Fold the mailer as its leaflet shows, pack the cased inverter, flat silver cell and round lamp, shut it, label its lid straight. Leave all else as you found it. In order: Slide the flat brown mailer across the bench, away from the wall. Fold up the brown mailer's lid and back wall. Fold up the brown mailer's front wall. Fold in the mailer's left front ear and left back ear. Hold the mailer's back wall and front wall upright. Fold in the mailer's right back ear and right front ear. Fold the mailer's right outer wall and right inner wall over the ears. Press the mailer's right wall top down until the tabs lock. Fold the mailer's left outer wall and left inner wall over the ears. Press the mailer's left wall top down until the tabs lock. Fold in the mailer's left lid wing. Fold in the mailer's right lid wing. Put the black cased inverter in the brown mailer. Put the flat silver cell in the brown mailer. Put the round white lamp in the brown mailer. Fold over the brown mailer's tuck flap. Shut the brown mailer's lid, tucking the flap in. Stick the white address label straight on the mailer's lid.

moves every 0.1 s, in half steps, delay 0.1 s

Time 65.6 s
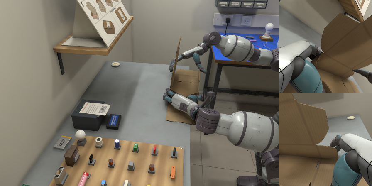C534 R568659543484574435403501524119t521458632i530653638m506653639e712652567 L554658484526525593596499473119t522522646i531360648m507363650e675655399

R501496505i500489509m500489509 Lt497494502i498506502m500505501
R501496505501500503500i500488508m500488508 Lt497492503i498508503m500506502
R501494505i500493505m500489507 Lt497491503m500507502
R501496505i500494503m500494503 Lt497490503i499509504m500508503
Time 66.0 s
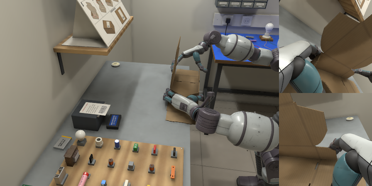C534 R568658544483574435403500525119t521458632i529640648m506641649e713652568 L554658484526524593596499473119t521522647i531361647m507363650e675655399

R501496505t501501501i500498501m500500499
R500496504500502500500t501505504i500495502m500500499 Lt497492502i499507503m500507502
R501496503503502499500t501512508i500489503m500496500 Lt497493502i499505502m499505501
R500498500505502499500t500518512i500482505m500491502 Lt497495501i499504502m499504501
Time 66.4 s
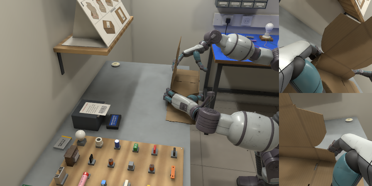C534 R568656545482574436403499526119t521459633i529635651m506636651e713652568 L554658484526525593596499473119t522521647i531362648m507364651e675655399

R498500499507500497500t500519511i500482504m500490502 Lt498497501i498503502
R498498499507500497500t500517508i500484505m500488504 Lt498498500i498503501m499503500
R499500497508500498500t500520507i500479504m500484503 Lt498499500m499502500
R500500496508500498500t500524506i500478502m500486502 Lt499499500i499503501m499501500
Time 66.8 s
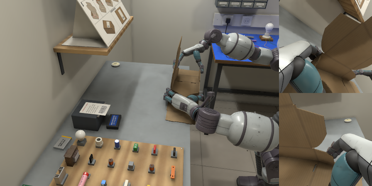C534 R568656546483577439404499527119t522481647i529621655m506625653e712652568 L554658484527525593596499472119t522522647i531360648m507363651e674655399

R500502493508502498500t500522504i500480500m500490500 L499504502i499503501
R500502493507502497500t500519502i500483498m500493499 Lt498497501i499504502m500502500
R500500493505502499500t500514502i500486498m500493499
R497500493507502500500t500523503i500478495m500483498 Lt497496501
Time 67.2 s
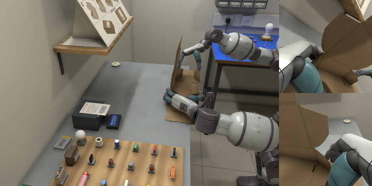C534 R568656545483581443404499528083t522502653i529602657m506610655e711653568 L554658484527524593596499472119t522523646i531361648m506363651e674655399

R498500492508502498500t501523500i500477495m500479498
R498500492508502498500t501520499
R497502489508502498500t501514498i500489498m500491499
R499502486510502499500t501513496i500488498m500487499
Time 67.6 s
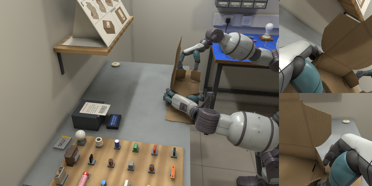C534 R568656544482584449405498530039t521526654i529581652m506588653e710653566 L554658484527524593596499472119t521523646i531360648m507363651e674655399

R499500483511504497500t501508497i500488499m500488500
R496500479511504497500t501502499i500491500m500492501
R493500473515504498500t501496501i501500501m500501501
R494500468518504497500t500492502i501512502m500511502
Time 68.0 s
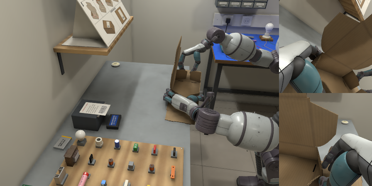C534 R567656542482587455405497532021t521533651i529573652m506577653e709654563 L554658484527524593596499472119t521523646i530360648m507363650e674655399

R498500473512502496500t500491501i501518502m500515501
R498500485t501492501i501519502m500513501 Li501506502m500503501
Rt502494501i501514501
R499502497t502495501i501510500 Lt499495502i500507503m500504501
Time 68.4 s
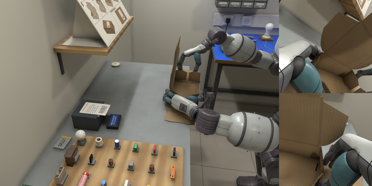C534 R567656538483591463406497534044t520525653i529589654m506591654e706655560 L553658483527524593596499473119t520523646i530359647m506362650e674655399

Rt503496501 Lt499494502i500507503m500505501
R499502495t503504500i500499500m500498500 Lt499492502i500508503m499506501
R496506484498506492500t502506500i500495500m500495500 Lt499493502
R493510473495510485500 Li500507503m499505501
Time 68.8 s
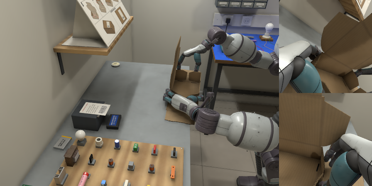C534 R567656538483591463406497534053t519522653i530598655m506593654e705655560 L554658484527524593596499472119t520523646i530360648m506363650e674655399

R491508464i500495500e470506480
R492508463496500495500t506502500m500501500e482502503 Lt500492503i501509504m500506502
R493506465498494499500e488500509 Lt502489504i500512505m501505501
R494506468498492499500
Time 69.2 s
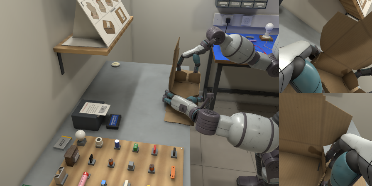C534 R566657534487592462408503538049t514524653i528598655m506589654e701656558 L553659482526524593596498473119t519523646i529358646m505362650e674655398

Lt503489504i501512505m501504501
R496508479i503495500
R501506494497500498500
R505506510496502500500
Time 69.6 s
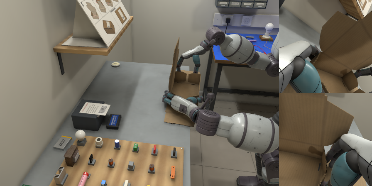C534 R565657533488592462407503537050t513524652i527598655m506590654e700656559 L553658481526524594596499474119t519524646i528358646m505362650e674655398

R508502521500496507500
R508496529504490512500t508497501i502497500m500505500
R510490537503492511500t507497501
R509484543t505497500i501499500
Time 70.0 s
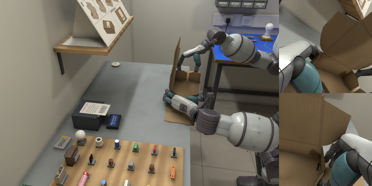C534 R567656537485592463406499535050t519523653i530595655m506591654e704655562 L553658483526524593596499473119t521523646i530359647m507363651e675655399

R506488532t501499500 Lt499489503
Rt499500500
Ri499500500 Lt498491503i499509503
hold
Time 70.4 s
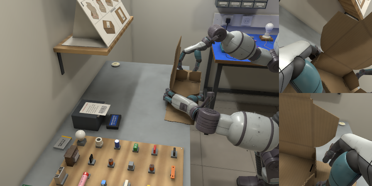C534 R568654543483591462406496534054t523521653i530594655m506595655e707653567 L554658484527524593596499473119t522522646i531359647m507363651e675655399

R497502501 Lt497493502
R487502502500494500500 L502502501500494500500i499508503
R477500503500488500500 L503502499500490500500t497492502
R473500507500486500500 L503502499500486500500t497491502
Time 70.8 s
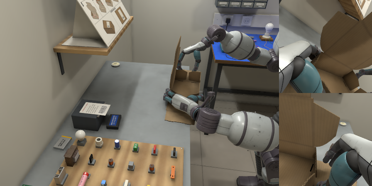C534 R567654543484591462405496532053t522521653i529594655m506595654e706653568 L554658484525524594597499475119t521522646i530360647m507363651e675655399

R475500506500488500500 L501502498500486500500
R484500504
L503504499500496500500t497492502i499509504m500505500
hold
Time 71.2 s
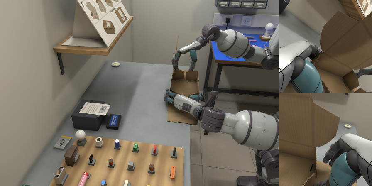C534 R563654544487591461403497525053t522521653i529594655m506595654e700652573 L554658484518524595598499481119t521521647i530359647m507362651e680656401

Li499510504
hold
hold
R506492501502498501500t499504500i500496500m500496500 Lm500505501
R518482501505496503500t499505500i500495500m500495500 Lt497491502i499511504m500506501
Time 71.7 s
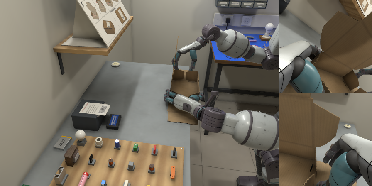C534 R563654544487591461403496525053t522521653i529594655m506595655e700652573 L554658484518524595598499482119t521521647i531359647m507362650e680656401

R538478507509490508500t500505500i500495500m500495500 Lt496491503
R557482511512486512500i500498500m500499500
R567488513516480517500t501511498i500493499m500497499
R566492507521476520500t500502500i500499500m500498500
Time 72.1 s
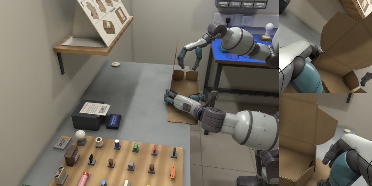C534 R571650546483593467402489517043t522526653i529589655m506590654e708650577 L554658484518524595598499482119t521522647i531360647m507363650e680656401

R550494498522476518500t500505499i500495499m500497499
R533492487520478517500t499496501i500502501m500500501
R519488476522476518500i500502500
R513484468527470521500
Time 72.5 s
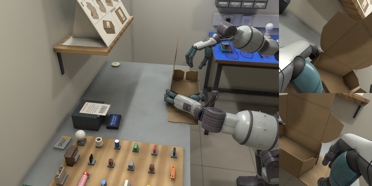C534 R581648545474594480404472495038t521529653i529587655m506588655e724642587 L554658484518524595598499482119t521522646i531360647m507363650e680656401

R507480458532464524500
R501478449537460527500
R494476445539458528500 Lt497490503i498509504
R487476445539456528500
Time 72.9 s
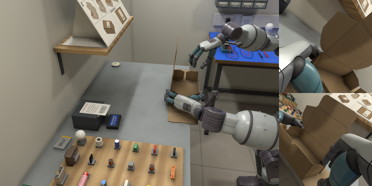C534 R581644537462592494414462466040t521528654i529588654m506589655e724638594 L554658484518524595598499482119t521522647i531360647m507363650e680656401

R477478449538454526500
R470482454538454523500 Lt497491502m500505501
R460486462538452518500 Lt497492502i499509503
R450488470537452516500e389452568 Lt497493502m500504501
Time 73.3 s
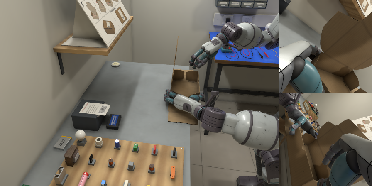C534 R576639527446584504438463431040t521528654i529588654m506589655e712633606 L554658484518524595598499482119t521522646i530359647m507363650e681656401

R438490479537452513500e389468540
R429492482536450510500e392486512 Lt496492502m500505501
R421494487533454508500e387482509 Lt496490503i499509504
R416494491528462508500
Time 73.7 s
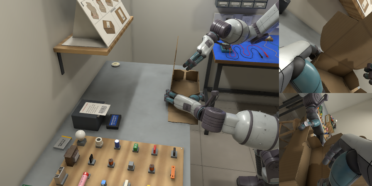C534 R563637522436576506469481407040t521528654i529588654m506589655e690627614 L554658484518525595598499482119t521522646i530360647m507363650e681656401

R426494499516478505500 Lm500506501
R439492500
R451496496 L500502500t497491502m500505501
R455496494 Lt497492502i499509503
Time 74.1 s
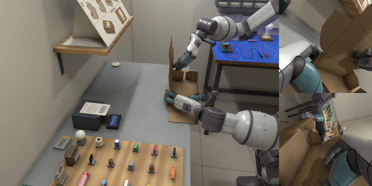C534 R549636521433574505482490402040t521528654i529588654m506587654e672622616 L554658484517525595598499483119t521523646i530359647m507363650e681656401

R470496496 Lt496493502
R485498498
Lt495492502i499510504
Rm499504501 Lt496490503i499511505m501507502
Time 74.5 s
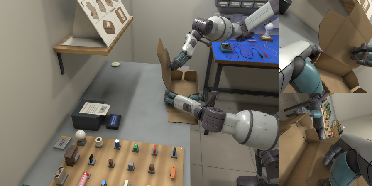C534 R544635521433574504482490402039t521528654i529588654m506586654e666623614 L554658484516525596599498484119t521522646i530359646m507362650e681656402

hold
R502502501 Li500512505
R522504502m499504501 Lt496491502
R544506501 Lt496492502i500511504m501506501
R557508502m500503501 Lt496493502i499510504
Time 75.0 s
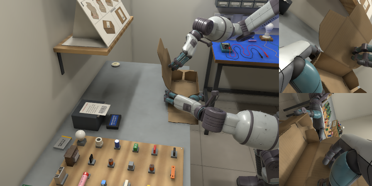C534 R545635521433574504482490402040t521528654i529588654m505588654e668623614 L554659484516525596599498484119t520522646i530359647m507362650e681656402

R556506504 Li499509504
R536504503m501499500 Lt497492502
Rm500498499
hold
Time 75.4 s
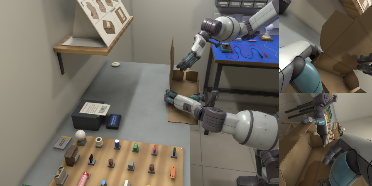C534 R556636521433574505482490402041t521528654i529588654m505591655e677622617 L554658484517525595598499483119t519523646i530359647m507363650e681656401

Rm500498500 Lt498493502m500505501
R503498507t500498499i500502500m500501500 Lt497494502
R518488539499500495500t500495499i500505500m500505500e521468534 Li499509503
R535480573495498485500t500492500i500508500m500508500e538434565
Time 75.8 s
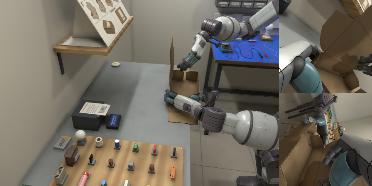C534 R556636521433574505482490402041t521527653i529588654m506589655e677622618 L554658484517525595598498482119t520523646i530359647m507363650e681656401

R543486583491496476500t500489500i500510500m500510500e537418574
R545502572485494467500t500489500i500510500m500510500
R551522559476494467500 Lt498492502
R556532550466494472500 Lt498491502
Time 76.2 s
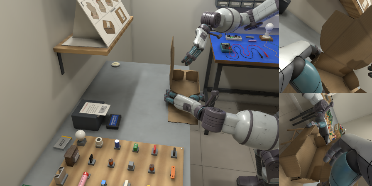C534 R564635536444583499483487402062t521517653i529599654m505600655e684607631 L554658484518525595598499482119t520523646i530360647m507363650e681656401

R556534539462498486500e577446535
R551528528462502500500e581462521
R544528520465504507500 Lt497491503i498509504m500506502
R541530513468506511500
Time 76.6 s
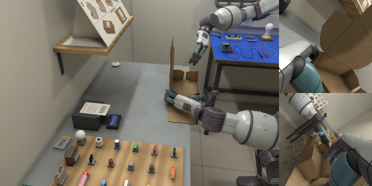C534 R576640543454585476482465408070t521513653i529603654m505603654e698596638 L554658484518525595598499482119t521522646i530360647m507363650e681656401

R536530510467508513500
R535530507466508514500 Lt497492502i499509503m500505501
R534536506462514512500 Lt497494502i499508503
R535542505457520509500e607604382 Lt497495501i499506502m500504500
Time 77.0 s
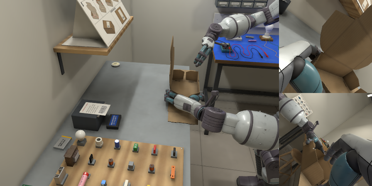C534 R583645545446574459482443420070t521513653i529603654m505603654e717605631 L554658484517525595598499482119t521522646i530359647m507363651e681656401

R530550504454526502500e598600370
R522552502454528498500e582590365
R511552497456528495500e560578370 Lt497494501i499507503
R503550495459528494500e542566381 Lt497492502i499509504m500506501
